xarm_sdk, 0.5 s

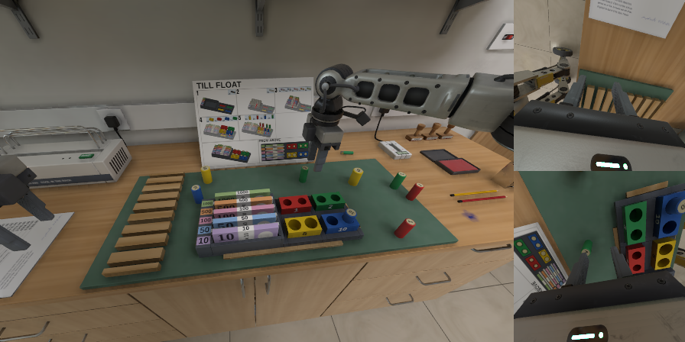R 513 -227 119, -1 0 -100, -100 1 1, 41. L 358 360 146, 0 0 -100, 100 -1 0, 48. Base. Camera 124 -11 435, 76 -10 -65, -13 -99 0
right.set_servo_cartesian([513.2, -227.1, 118.5, 179.6, -0.1, -90.7])
right.set_gripper_position(320)
left.set_servo_cartesian([358.4, 359.8, 145.9, 179.9, 0.1, 89.5])
left.set_gripper_position(373)
base.move(0.0, 0.0, 0.0)

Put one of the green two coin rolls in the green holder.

right.set_servo_cartesian([546.4, -218.3, 95.5, 180.0, -0.1, -90.7])
left.set_servo_cartesian([358.3, 359.8, 145.8, 179.9, 0.1, 89.6])
base.move(-0.1, 0.0, 0.0)
